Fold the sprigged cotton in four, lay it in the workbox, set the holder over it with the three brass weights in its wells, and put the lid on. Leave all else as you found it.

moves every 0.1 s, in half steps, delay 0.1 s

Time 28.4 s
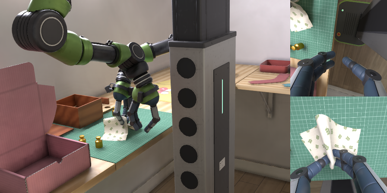C517 R473620592501600501552499585000t500478643i512493643m488493643e562539628 L491612541485599508586517451016t500517646i512484647m488484647e434523483

R480424517498506500500
R474424517
R469422523500504500500
R461418531
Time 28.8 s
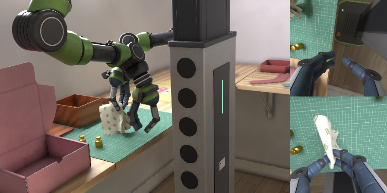C517 R470608594500600500554500584000t500478643i512493643m488493643e563539627 L491612541485599508586517451016t500517646i512484647m488484647e434523483

R453412541
R447412546
R437418552
R430428556
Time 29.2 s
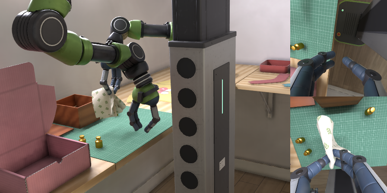C517 R461591601500600500555500584000t500478643i512493643m488493643e555541622 L491612541485599508586517451016t500517646i512484647m488484647e434523483

R420444560
R412458565
R406476565
R402490565
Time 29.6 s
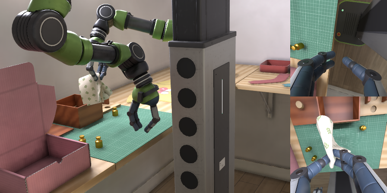C517 R446582612500600500555500584000t500478643i512493643m488493643e538544620 L491612541485599508586517451016t500517646i512484647m488484647e434523483

R404498563
R408500561
R421498552
R439498542
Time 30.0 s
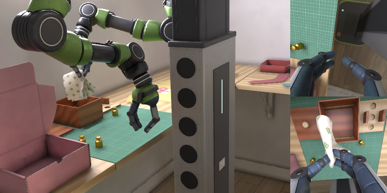C517 R429581623500600500555500584000t500478643i512493643m488493643e520543623 L491612541485599508586517451016t500517646i512484647m488484647e434523483

R465498527
R486498512
hold
hold
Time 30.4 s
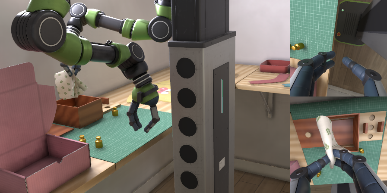C517 R422581627500600500555500584000t500478643i512493643m488493643e515542625 L491612541485599508586517451016t500517646i512484647m488484647e434523483

hold
R502500500
hold
hold
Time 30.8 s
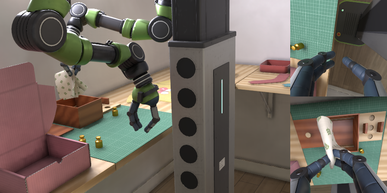C517 R422581627500600500555500584000t500478643i512493643m488493643e515542624 L491612541485599508586517451016t500517646i512484647m488484647e434523483

hold
hold
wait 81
R504520500
R504542500
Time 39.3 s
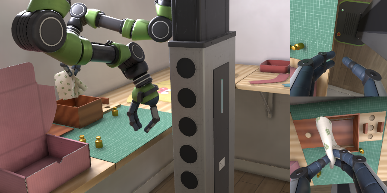C517 R422581627500600500555500584000t500478643i512493643m488493643e515542624 L491612541485599508586517451016t500517646i512484647m488484647e434523483

R506564500
R508570502
R516570514502500500500
R525560529504500498500
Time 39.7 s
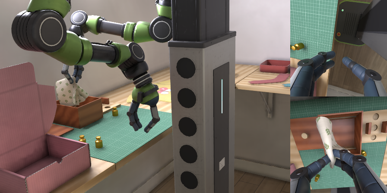C517 R423592627500600500555500584000t500478643i512493643m488493643e517542624 L491612541485599508586517451016t500517646i512484647m488484647e434523483

R533544547508500496500
R540526557510500494500
R542516559512500494500
R542512557512500494500
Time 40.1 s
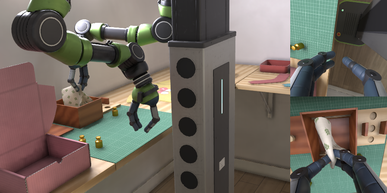C517 R428600636503600505555494583000t500478643i512493643m488493643e520543625 L491612541485599508586517451016t500517646i512484647m488484647e434523483

R535516549512500494500
R529520539510500494500
R516532516
R502540496502500498500
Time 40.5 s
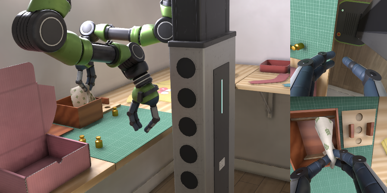C517 R434603644507599511555487583000t500478643i512493643m488493643e521543625 L491612541485599508586517451016t500517646i512484647m488484647e434523483

R489540476496500502500
R479532465492500506500
R477526459490500508500
R475524459490500508500
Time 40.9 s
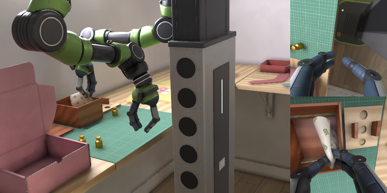C517 R432610640506599509555490583000t500478643i512493643m488493643e520543625 L491612541485599508586517451016t500517646i512484647m488484647e434523483

R477526463488500508500
R479530465486500510500
R483532468484500510500
R483534474484500512500
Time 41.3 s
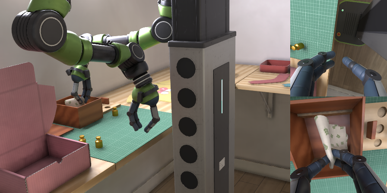C517 R427615633501600501555498584000t500478643i512493643m488493643e518542625 L491612541485599508586517451016t500517646i512484647m488484647e434523483

R485532480484500512500
R488532486482500513500
R490530488482500511500
R492528490484500510500
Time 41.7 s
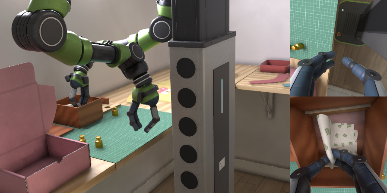C517 R424621629494599491555511583000t500478643i512493643m488493643e516542626 L491612541485599508586517451016t500517646i512484647m488484647e434523483

R496520492
hold
hold
hold
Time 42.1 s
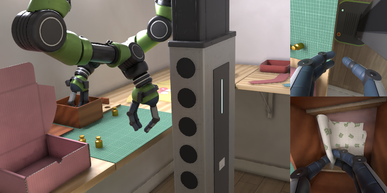C517 R423624628491599486554517582000t500478643i512493643m488493643e515542626 L491612541485599508586517451016t500517646i512484647m488484647e434523483

hold
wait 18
Rt500503500i500505501m500504501
Rt500499501i500519503m500519503
Rt500496502i500528503m500524503
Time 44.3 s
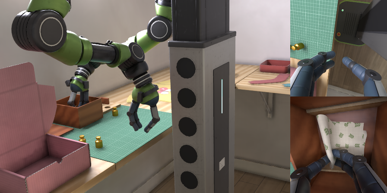C517 R423624628491599486554517582000t500478643i512494644m488494643e515542626 L491612541485599508586517451016t500517646i512484647m488484647e434523483

Rt500495502i500522502m500526502
Ri500517501
hold
hold
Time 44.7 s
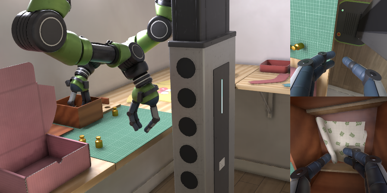C517 R423624628491599486554517582030t500474646i512521647m488522646e515542626 L491612541485599508586517451016t500517646i512484647m488484647e434523483

R502498500
R502488498
R502476494
R502464492
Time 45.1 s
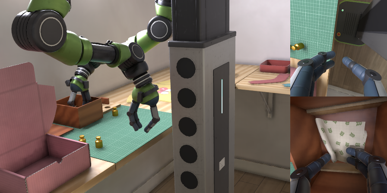C517 R423623628491599486554517582033t500474646i512525647m488525646e516542626 L491612541485599508586517451016t500517646i512484647m488484647e434523483

R502460492
R502450498
R504440502
R516428510
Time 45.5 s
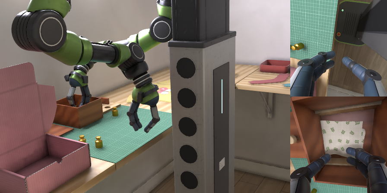C517 R423616627490599486554517582033t500474646i512525647m488525646e518542625 L491612541485599508586517451016t500517646i512484647m488484647e434523483

R534424515500496500500
R567438526508480498500
R595460535516462496500
R617482543522450493500
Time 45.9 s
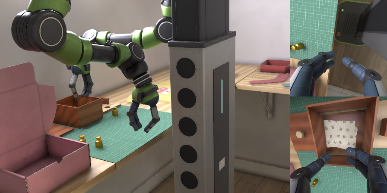C517 R430604630491599488549515586033t500474646i512525647m488525646e526543623 L491612541485599508586517451016t500517646i512484647m488484647e434523483

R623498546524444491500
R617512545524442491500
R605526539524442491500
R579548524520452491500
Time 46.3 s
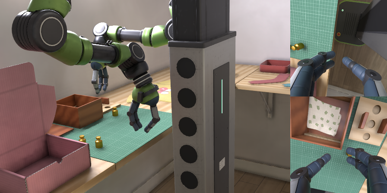C517 R451604638497600500518500598034t500474646i512525647m488525646e535544620 L491612541485599508586517451016t500517646i512484647m488484647e434523483

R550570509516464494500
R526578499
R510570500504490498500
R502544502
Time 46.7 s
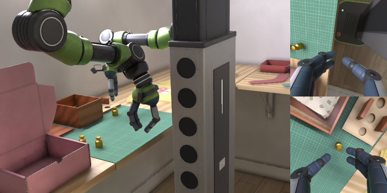C517 R459615640499600508498492600034t500474646i512525647m488525646e537544619 L491612541485599508586517451016t500517646i512484647m488484647e434523483

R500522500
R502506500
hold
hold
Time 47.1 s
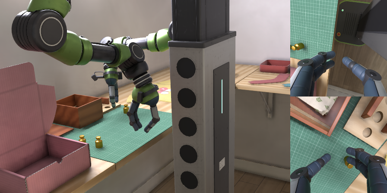C517 R459620641500600509497491600034t500474646i512525647m488525646e536544620 L491612541485599508586517451016t500517646i512484647m488484647e434523483

R514494506500504500500t500497500i500503500m500503500
R528490515500506500500
R549492529500510500500m500503500
R561496538500512500500
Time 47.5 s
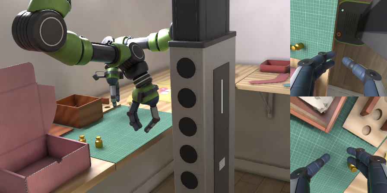C517 R462619642500600509499491600038t500472646i512527647m488527646e539544618 L491612541485599508586517451016t500517646i512484647m488484647e434523483

R561504536500510500500
R547510529500508500500
R529510517
hold
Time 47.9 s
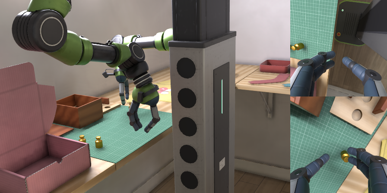C517 R471620648500600508505492600040t500471646i512528647m488528647e542543615 L491612541485599508586517451016t500517646i512484647m488484647e434523483

hold
hold
R510494506502506500500
R522492511500510500500
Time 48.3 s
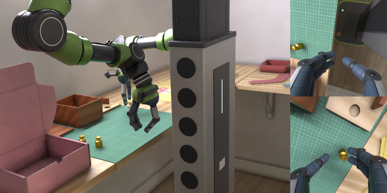C517 R472620649500600508506492599040t500471646i512528647m488528647e543543614 L491612541485599508586517451016t500517646i512484647m488484647e434523483

R528496513500514500500
R528504513500514500500
R520506507
hold
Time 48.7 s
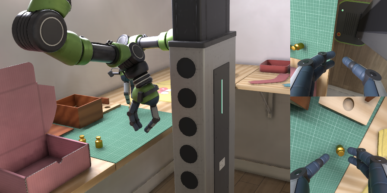C517 R476620651501600508514492599040t500471646i512528647m488528647e544543612 L491612541485599508586517451016t500517646i512484647m488484647e434523483

hold
hold
R500512500
R500526500
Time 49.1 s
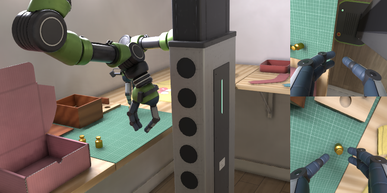C517 R477620651501600509514491599040t500471646i512528647m488528647e545543612 L491612541485599508586517451016t500517646i512484647m488484647e434523483

R498536500
R498538500
R500536500
R500532500
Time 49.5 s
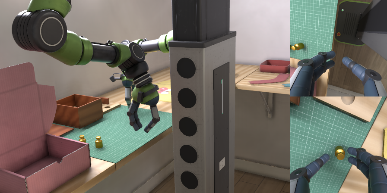C517 R476627651501600509514491599040t500471646i512528647m488528647e543543613 L491612541485599508586517451016t500517646i512484647m488484647e434523483

R502522500
hold
hold
hold
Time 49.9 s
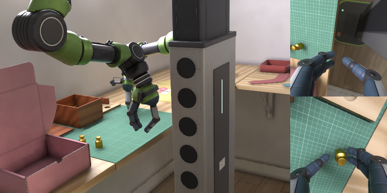C517 R477630651501600509514491599040t500471646i512528647m488528647e542543614 L491612541485599508586517451016t500517646i512484647m488484647e434523483

Rt500505500i500495500m500496500
Rm500495500
Rt500505500i500495500m500495500
Rt500505500i500495500m500495500
Rt500505500i500495500m500495500
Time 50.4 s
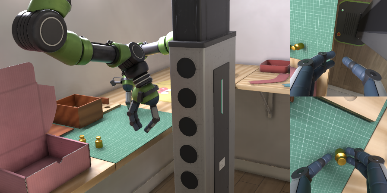C517 R477630651501600509514491599028t500477646i512522647m488523646e542543614 L491612541485599508586517451016t500517646i512484647m488484647e434523483

Rt500505500i500495500m500495500
Rt500505500i500494500m500499500
Rt500505500i500494500m500501500
Rt500503500i500499500
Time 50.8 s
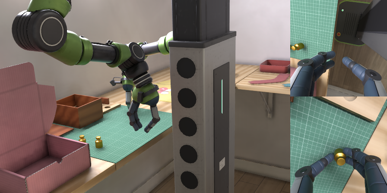C517 R476630651501600509514491599019t500483646i512517648m488521647e542543614 L491612541485599508586517451016t500517646i512484647m488484647e434523483

Rt500509496i500493497m500492498
Rt500517492i500486494m500485495
Ri500485494
Rm500486495
hold
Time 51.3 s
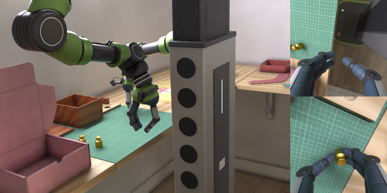C517 R477630651501600509514491599016t500485645i512516647m488519646e542543614 L491612541485599508586517451016t500517646i512484647m488484647e434523483

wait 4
R502496500
R500478500
R500460502
R492442504
R482436509500494500500
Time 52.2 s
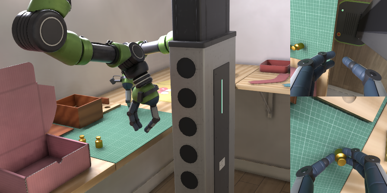C517 R476626651501600509514491599016t500485645i512516647m488519646e543543613 L491612541485599508586517451016t500517646i512484647m488484647e434523483

R458446517500476500500t500517492i500484493m500484494
R437464528500458500500t500519491i500482493m500482494
R419478536502446502500t500521490i500480492m500480493
R409484543504442506500
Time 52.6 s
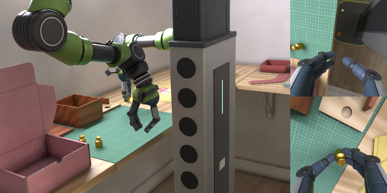C517 R468617655499600509498491600015t500485644i512516646m488519646e535544619 L491612541485599508586517451016t500517646i512484647m488484647e434523483

R405488547508442510500i500481492
R403490549510442512500
R409494547512442510500
R417500542510444508500
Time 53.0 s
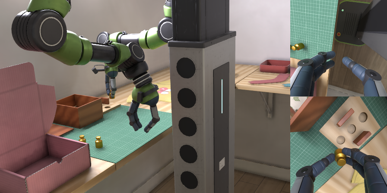C517 R451616663490599512464485592015t500485645i512516646m488519646e521543628 L491612541485599508586517451016t500517646i512484647m488484647e434523483

R437516532504456498500
R459532521496472488500
R478542511492484484500
R492544506492492486500
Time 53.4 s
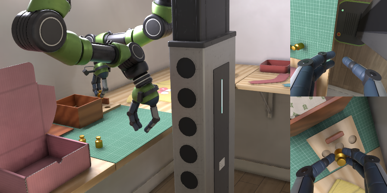C517 R440619668490599510442486580015t500485645i512516646m488519646e506538636 L491612541485599508586517451016t500517646i512484647m488484647e434523483

R498530502494496492500
R502514500
hold
hold
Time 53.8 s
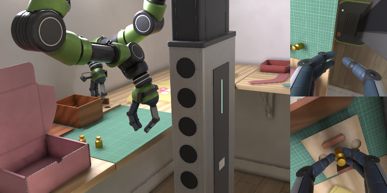C517 R439625669494600507439491579015t500485645i512516646m488519646e502536639 L491612541485599508586517451016t500517646i512484647m488484647e434523483

hold
R502506502
R502514504
R502520504
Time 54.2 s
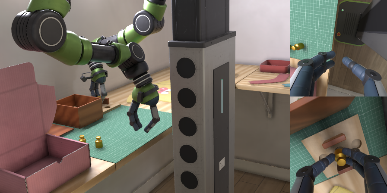C517 R439625669494600507439491579015t500485645i512516646m488519646e501536639 L491612541485599508586517451016t500517646i512484647m488484647e434523483

R500520504
hold
R502506500
hold
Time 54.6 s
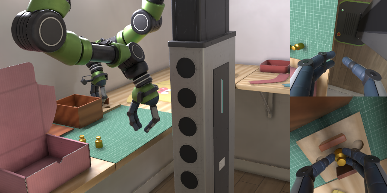C517 R439629669494600507439491579015t500485645i512516646m488519646e500535640 L491612541485599508586517451016t500517646i512484647m488484647e434523483

hold
hold
Rt500511496i500490497m500490497
Rt500499500i500499500m500499500
Rt500499500i500501500m500501500
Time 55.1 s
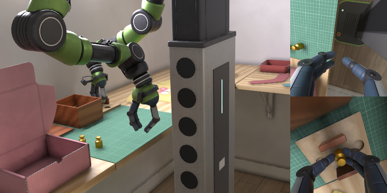C517 R439629669494600507439491579016t500485645i512516647m488519647e500535640 L491612541485599508586517451016t500517646i512484647m488484647e434523483

Rt500498500i500503500m500503500
Rt500497500i500504500m500504500
Rt500493500i500507500m500506500
Rt500493500m500504500
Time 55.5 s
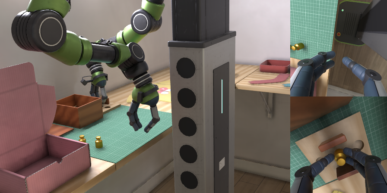C517 R439629669494600507439491579023t500481645i512520647m488522647e500535640 L491612541485599508586517451016t500517646i512484647m488484647e434523483

Rm500501500
Rt500496501
hold
Rt500497501
hold
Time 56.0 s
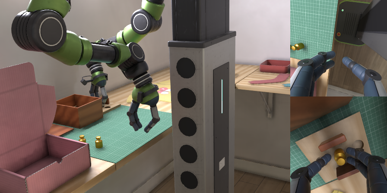C517 R439629669494600507439491579033t500475645i512525647m488525647e500535640 L491612541485599508586517451016t500517646i512484647m488484647e434523483

R502490500
R502472500
R504452498504502504500t500499500
R510438490508506514500t500501500
R523440467511514518500
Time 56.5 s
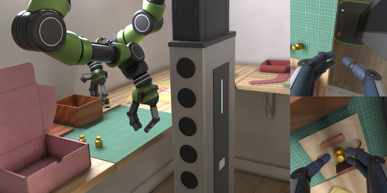C517 R439625669494600507440491579034t500473646i512525647m488525647e502537639 L491612541485599508586517451016t500517646i512484647m488484647e434523483

R540454437506526514500
R555472410498532504500
R565484396492536496500
R569490392490534490500
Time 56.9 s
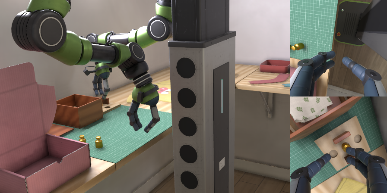C517 R446616658488599512453484587033t500474646i512525647m488525647e522543626 L491612541485599508586517451016t500517646i512484647m488484647e434523483

R567492390490532488500
R555494386492532490500
R541494381496536494500
R522494373498538498500
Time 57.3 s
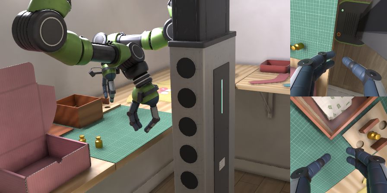C517 R457614638497600509471490595033t500474646i512525647m488525647e535544620 L491612541485599508586517451016t500517646i512484647m488484647e434523483

R508496370498538500500
R496498368498538500500
R490502368498536500500
R484502370498536502500
